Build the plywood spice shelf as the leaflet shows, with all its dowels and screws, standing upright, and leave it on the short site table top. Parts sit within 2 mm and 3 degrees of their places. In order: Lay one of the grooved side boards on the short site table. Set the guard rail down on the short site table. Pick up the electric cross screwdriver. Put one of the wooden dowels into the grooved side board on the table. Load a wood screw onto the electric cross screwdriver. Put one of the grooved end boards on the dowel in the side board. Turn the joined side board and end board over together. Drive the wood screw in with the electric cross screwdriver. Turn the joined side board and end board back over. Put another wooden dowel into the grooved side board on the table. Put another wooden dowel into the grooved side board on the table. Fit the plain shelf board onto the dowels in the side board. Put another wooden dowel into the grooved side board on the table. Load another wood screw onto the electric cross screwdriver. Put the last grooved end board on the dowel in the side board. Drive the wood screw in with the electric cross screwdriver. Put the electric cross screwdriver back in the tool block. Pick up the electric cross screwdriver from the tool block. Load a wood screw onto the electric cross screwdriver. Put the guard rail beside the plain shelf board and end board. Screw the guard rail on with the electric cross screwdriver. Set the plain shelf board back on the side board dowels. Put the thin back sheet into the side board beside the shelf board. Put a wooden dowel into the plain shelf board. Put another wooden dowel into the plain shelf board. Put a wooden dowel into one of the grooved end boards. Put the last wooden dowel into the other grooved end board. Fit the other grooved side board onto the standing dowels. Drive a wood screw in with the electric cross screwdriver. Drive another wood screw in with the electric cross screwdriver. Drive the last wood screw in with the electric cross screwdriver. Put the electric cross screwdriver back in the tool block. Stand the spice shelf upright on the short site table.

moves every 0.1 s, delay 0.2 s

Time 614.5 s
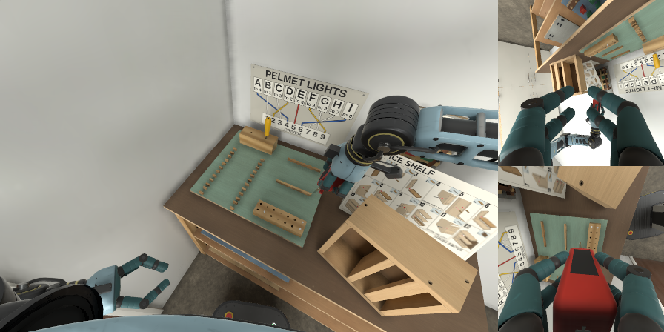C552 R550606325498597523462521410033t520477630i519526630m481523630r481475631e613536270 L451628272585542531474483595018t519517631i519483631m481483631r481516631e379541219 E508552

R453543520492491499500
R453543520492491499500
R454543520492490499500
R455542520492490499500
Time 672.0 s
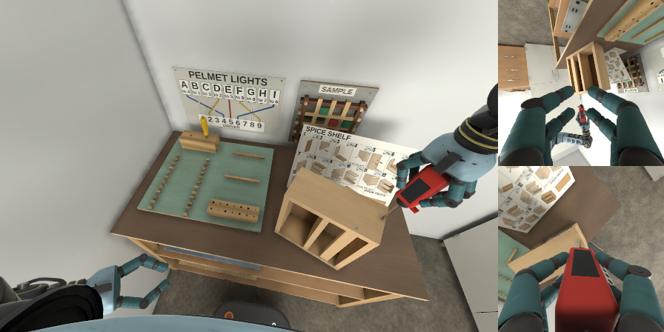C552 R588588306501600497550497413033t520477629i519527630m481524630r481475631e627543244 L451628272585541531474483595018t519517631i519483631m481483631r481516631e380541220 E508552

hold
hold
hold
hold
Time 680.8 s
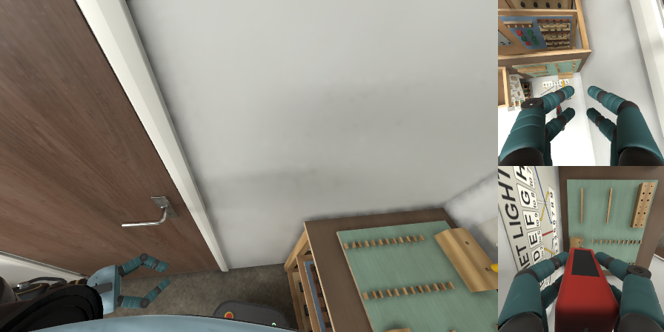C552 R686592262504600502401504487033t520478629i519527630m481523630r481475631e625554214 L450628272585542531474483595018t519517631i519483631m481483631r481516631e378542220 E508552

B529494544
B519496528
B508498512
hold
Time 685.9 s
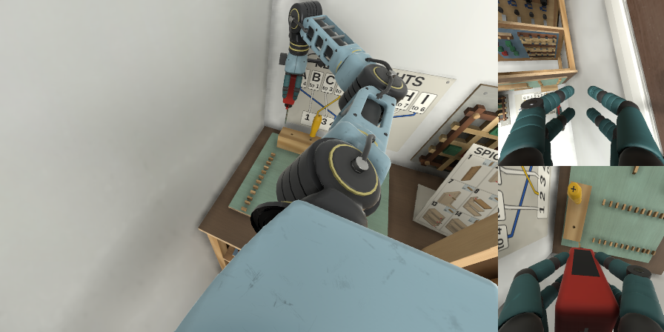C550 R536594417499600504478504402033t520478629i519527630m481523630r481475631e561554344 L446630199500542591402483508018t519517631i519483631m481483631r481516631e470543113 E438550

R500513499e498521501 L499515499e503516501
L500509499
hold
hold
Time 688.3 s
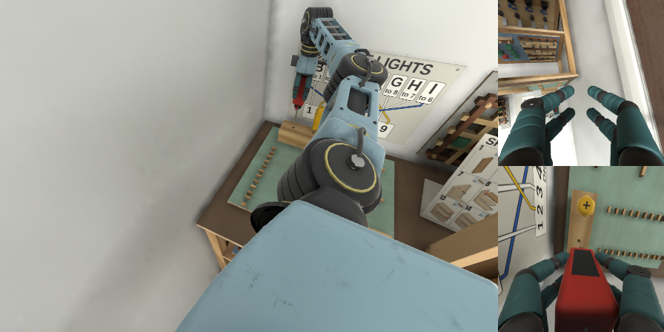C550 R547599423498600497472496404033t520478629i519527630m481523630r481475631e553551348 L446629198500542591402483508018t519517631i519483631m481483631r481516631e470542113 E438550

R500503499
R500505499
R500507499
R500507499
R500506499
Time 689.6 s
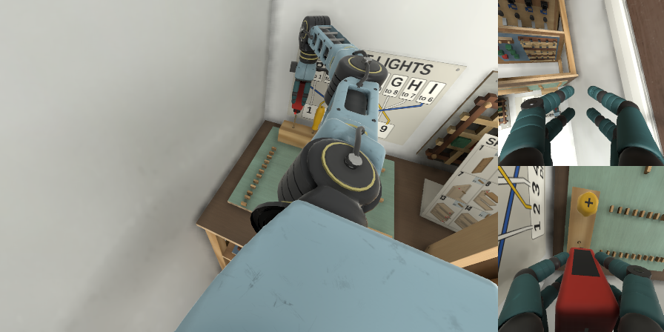C550 R547604423498600497472497404033t520478629i519527630m481523630r481475631e553552348 L446629198500542591402483508018t519517631i519483631m481483631r481516631e470542113 E438550

R500515498
R500520498
R500523498
R500522499
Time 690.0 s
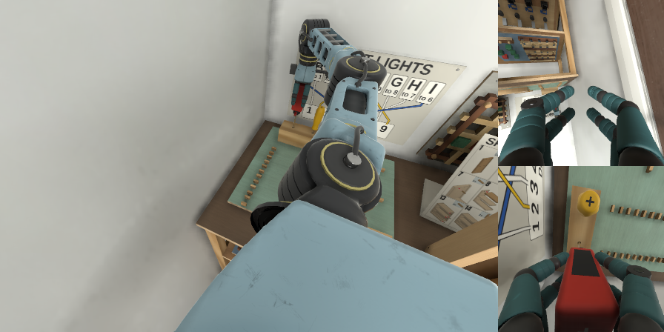C550 R547607423498600497472496404033t520478629i519527630m481523630r481475631e553552348 L446629198500542591402483508018t519517631i519483631m481483631r481516631e471542113 E438550

R500518498
R500513498
R500508498
R499504498
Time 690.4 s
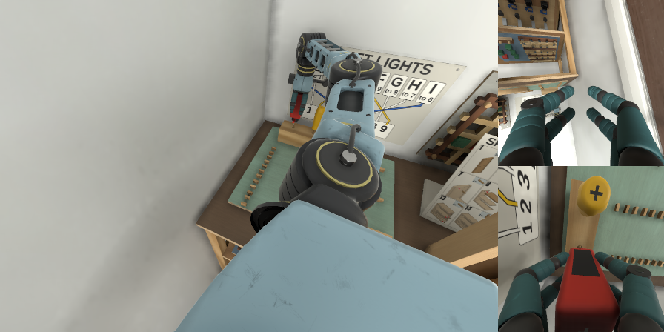C550 R547615423498600497472497404033t520478629i519527630m481523630r481475631e552553348 L446629198500542591402483508018t519517631i519483631m481483631r481516631e470542113 E438550

hold
hold
hold
R500500499t499521492i500466485m500468485r500534484
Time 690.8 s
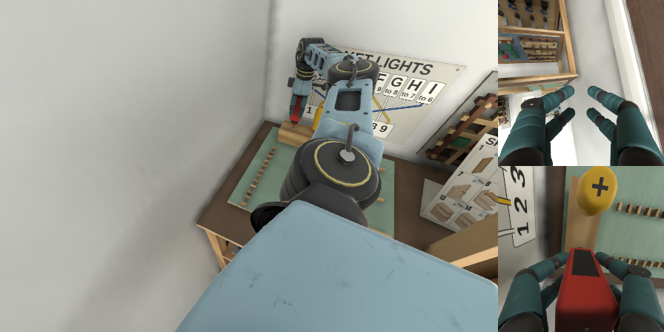C550 R547618423498600497472497404033t520477629i519527630m481523630r481475631e552553349 L446629198500542591402483508018t519517631i519483631m481483631r481516631e470542114 E438550

Rt500499500i500499500m500500501r500499500
Rt500498500i500502500m500502500r500498500
Rt500496500i500504500m500504500r500496500
Rt500490501i500510500m500511500r500490500
Rt499485501i500513500m500515500r500487500
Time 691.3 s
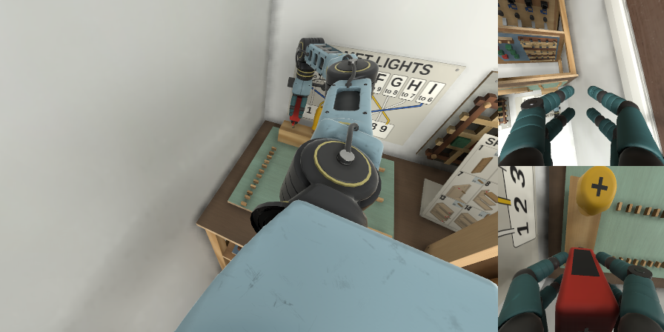C550 R547618423498600497472497404038t520475629i519529631m481525631r481472631e551553349 L446629199500541591402483508018t519517631i519483631m481483631r481516631e471542114 E438550

Rt499488501m500511500r500489500
Rt499494501i500504500m500506500r500495500
Ri500499500r500499500
hold
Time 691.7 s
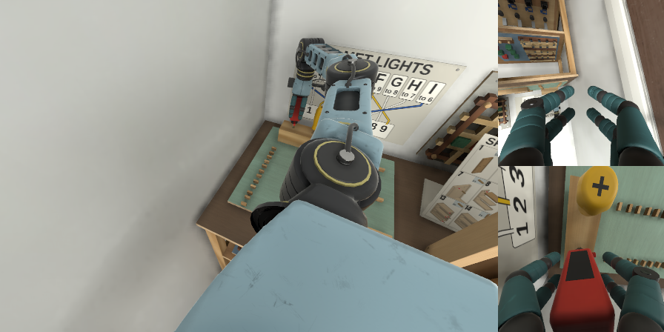C550 R547618423498600497472496404062t519462630i519540631m481537631r481462631e551553349 L446629198500542591402483508018t519517631i519483631m481483631r481516631e470542114 E438550

R500495499r500501500
R500488499
R500476499
R500465498
R500457498
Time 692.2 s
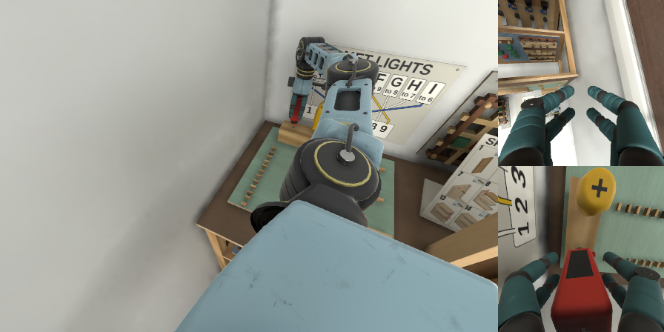C550 R547617423498600497472496404063t519461631i519539631m481539631r481461631e552553349 L446629198500542591402483508018t519517631i519483631m481483631r481516631e471542114 E438550

R499454498
R499451499
R499448499
R492448495504496499500
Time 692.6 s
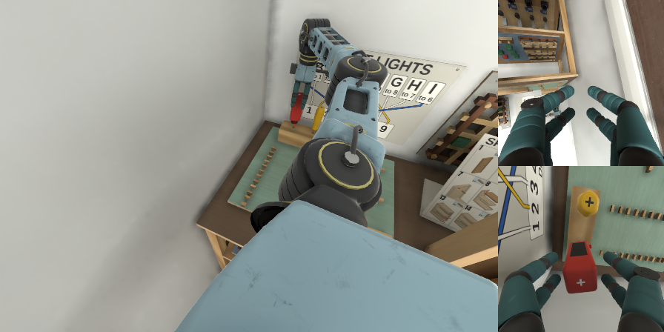C550 R547604423497600497472497404062t519461631i519539631m481539631r481461631e553552348 L446629199500542591402483508018t519517631i519483631m481483631r481516631e470542114 E438550

R480452488510490499500e522508489 Le499500500
R469459480516484498500
R462468475520480497500
R459477472521479496500
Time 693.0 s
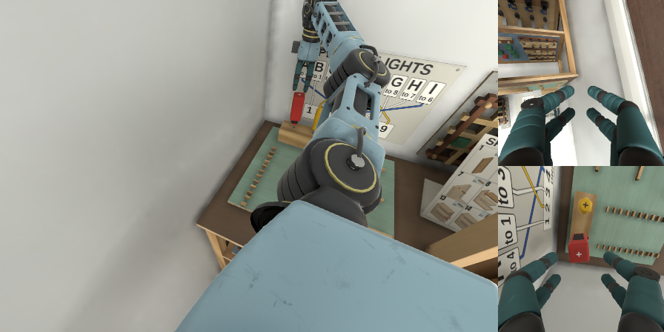C550 R545586422498600502476501403062t519461631i519539631m481539631r481461631e555550347 L446629198500542591402483508018t519517631i519483631m481483631r481516631e471542113 E438550

R457484472521478495500
R460489474519480495500e518514484
R466493478515483496500
R476496485510489497500
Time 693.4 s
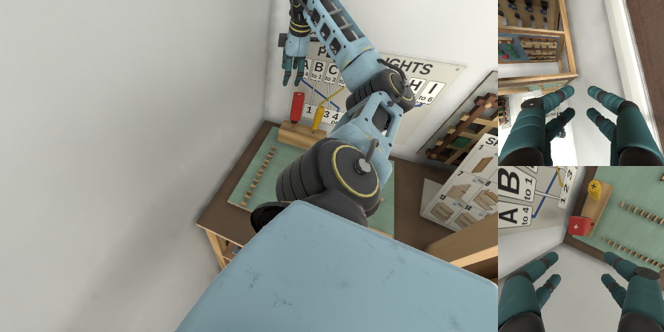C550 R532577415500596527500527404062t519461631i519539631m481539631r481461631e566557340 L446628199500542591402482508018t519517631i519483631m481483631r481516631e470542114 E438550

R487499491505494499500
hold
hold
hold
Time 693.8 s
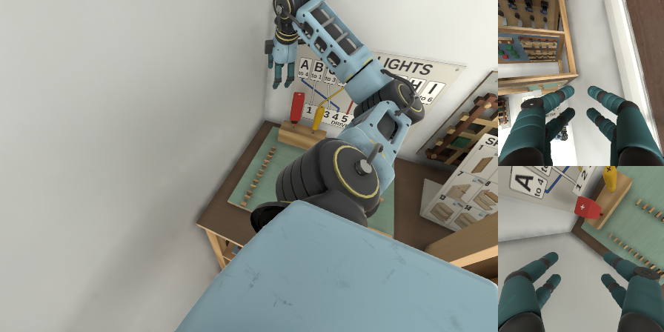C550 R523575409499591541516541410062t519461631i519539631m481539631r481461631e569560337 L446629199500542591402483508018t519517631i519483631m481483631r481516631e470542114 E438550

hold
hold
R500500500
hold
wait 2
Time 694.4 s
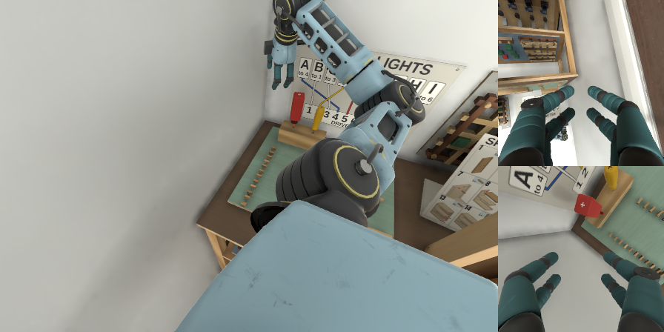C550 R522575409498591541517541410062t519461631i519539631m481539631r481461631e569560337 L446629199500542591402483508018t519517631i519483631m481483631r481516631e470542114 E438550

L500499499
R500494499e500495500 L500495499e501495500
R500486499e500487500 L500487500e501487500
R500477500e499479501 L500478500e502479500
R500471500e498474502 L500471500e502472500
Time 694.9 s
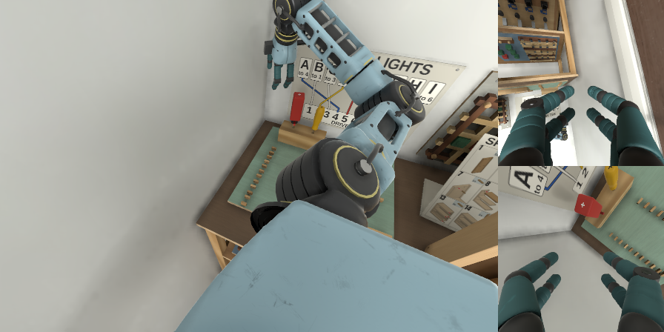C550 R522575409498591541517540410062t519461631i519539631m481539631r481461631e569560337 L446628198500542591402483508018t519517631i519483631m481483631r481516631e471542114 E438550

R500469500e499471501 L500469499e502469500
R500471499e500471500 L500471499e500471500
R499478499e501474499 L499478499e498478499
R499487499 Le497487499
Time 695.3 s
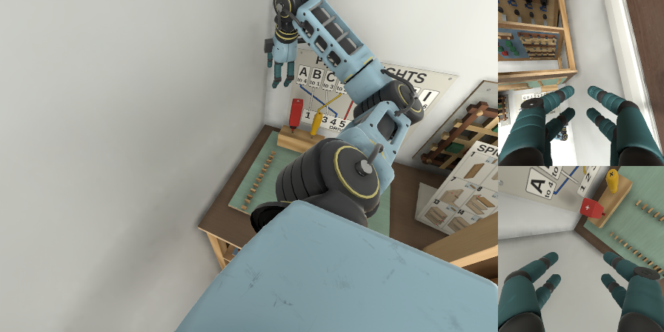C550 R522574409498591541517540410062t519461631i519539631m481539631r481461631e569560337 L446627199500542591402483508018t519517631i519483631m481483631r481516631e471541114 E438550

hold
L500499500
hold
hold
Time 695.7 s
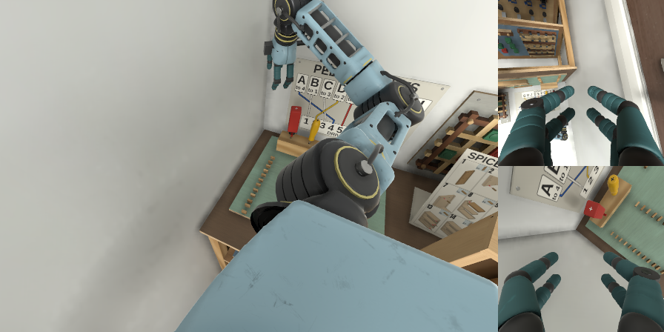C550 R522575409498591541517541410062t519461631i519539631m481539631r481461631e569560337 L446629198500542591402483508018t519517631i519483631m481483631r481516631e470542114 E438550

hold
hold
B495500497
B486501493
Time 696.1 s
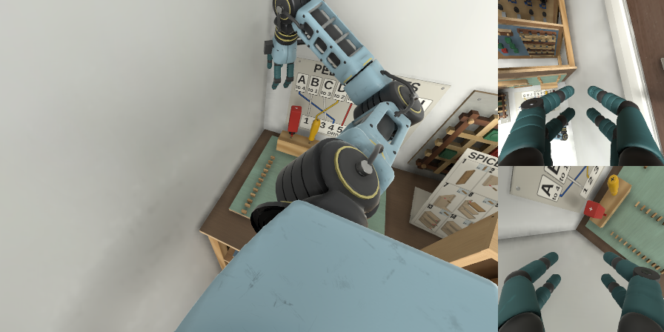C550 R522575409498591541517541410062t519461631i519539631m481539631r481461631e569560337 L446628199500542591402482508018t519517631i519483631m481483631r481516631e471542114 E438550

B475502488
B466503483
B457503478
R503498497 B449504474
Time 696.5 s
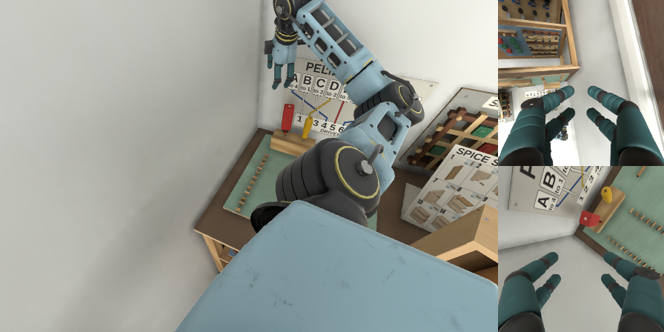C550 R523575409499591540517540410062t519461631i519539631m481539631r481461631e571560336 L447628198500542591402483508018t519517631i519483631m481483631r481516631e473542113 E438550

B443505471
B439505469
B437505467
B435506467
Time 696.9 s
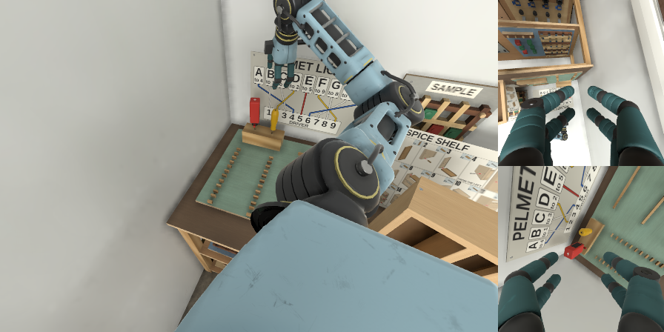C550 R523575409498591541517540410062t519461631i519539631m481539631r481461631e569560336 L447628198500542591402483508018t519517631i519483631m481483631r481516631e471542113 E438550

B435506467
B438505468
B442505470
B447504473
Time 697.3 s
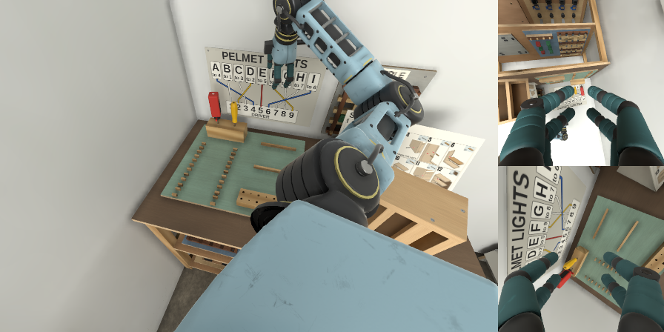C550 R522575409498591541517540410062t519461631i519539631m481539631r481461631e565560339 L446628199500542591402482508018t519517631i519483631m481483631r481516631e469542115 E438550

B454503476
B463503481
B472502486
B482501491
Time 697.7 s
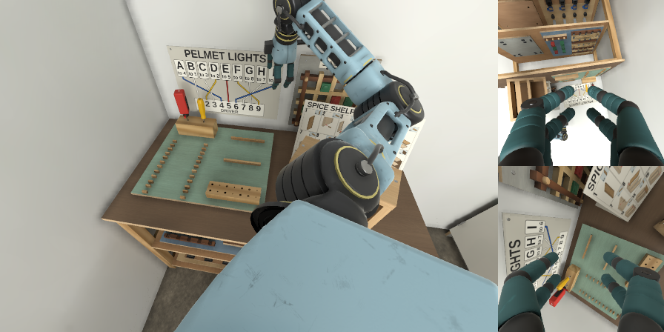C550 R522575409498591541517541410062t519461631i519539631m481539631r481461631e565560339 L446628199500541591402482508018t519517631i519483631m481483631r481516631e469542115 E438550

B491500495
B494498496
B490492491
B482485484
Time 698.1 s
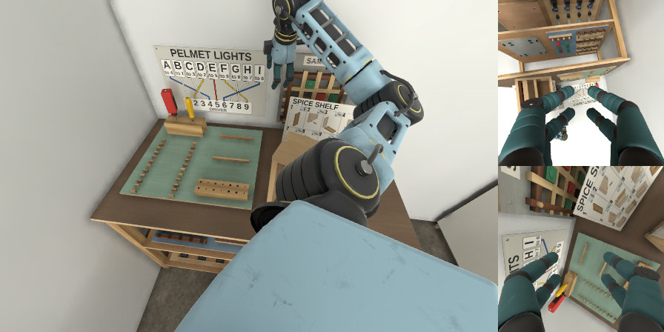C550 R522575409498591541517541410062t519461631i519539631m481539631r481461631e568560338 L446628199500541591402482508018t519517631i519483631m481483631r481516631e470542114 E438550

B473479477
B464474470
B457469465
B452465460
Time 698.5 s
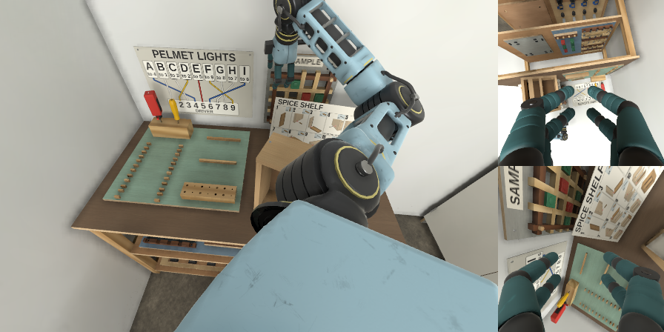C550 R523575409499591541517540410062t519461631i519539631m481539631r481461631e572560337 L447629199500541591402483508018t519517631i519483631m481483631r481516631e473542114 E438550

B449462457
B446461454
L500500499 B444460453
B443459453
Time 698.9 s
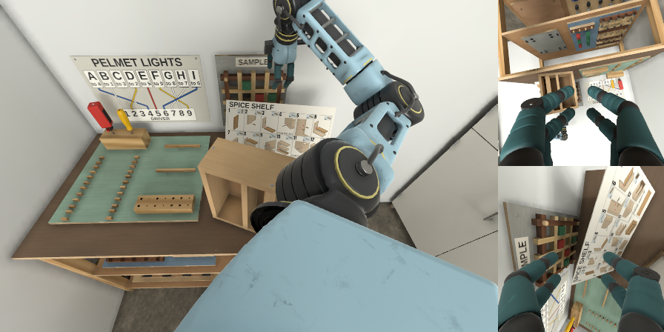C550 R522575409498591541517540410062t519461631i519539631m481539631r481461631e564560337 L446628199500542591402483508018t519517631i519483631m481483631r481516631e469542112 E438550

B445460454
B447462456
B452465459
B457469464
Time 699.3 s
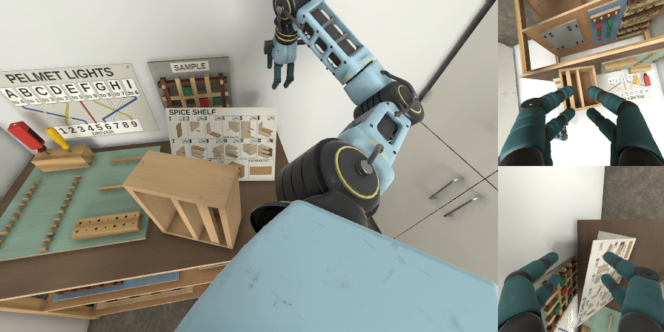C550 R522575409498591541517540410062t519461631i519539631m481539631r481461631e569560337 L446628198500542591402482508018t519517631i519483631m481483631r481516631e470542113 E438550

B464473469
B471478475
B479484482
B487491489
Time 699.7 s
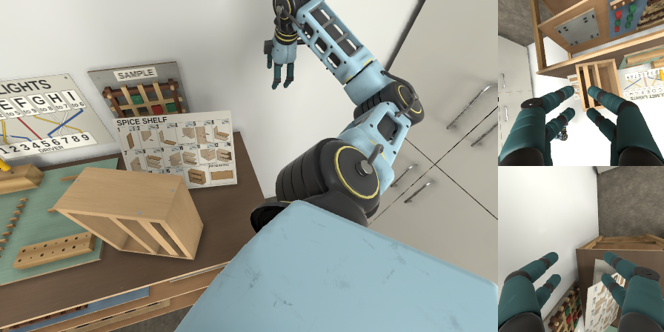C550 R522575409498591541517541410062t519461631i519539631m481539631r481461631e565560337 L446628198500541591402482508018t519517631i519483631m481483631r481516631e469542113 E438550

R496499499500500499500
hold
hold
hold
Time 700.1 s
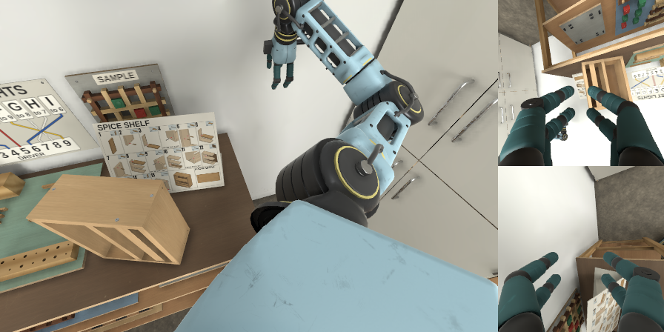C550 R522575409498591541517540410062t519461631i519539631m481539631r481461631e568560337 L445628198500542591402482508018t519517631i519483631m481483631r481516631e469542114 E438550

hold
hold
hold
hold
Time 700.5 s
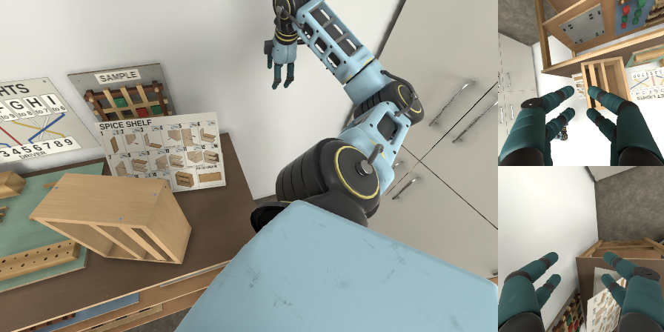C550 R522575409499591541517540410062t519461631i519539631m481539631r481461631e569560337 L446628199500541591402483508018t519517631i519483631m481483631r481516631e471542114 E438550

hold
E504500
E522501
E552502
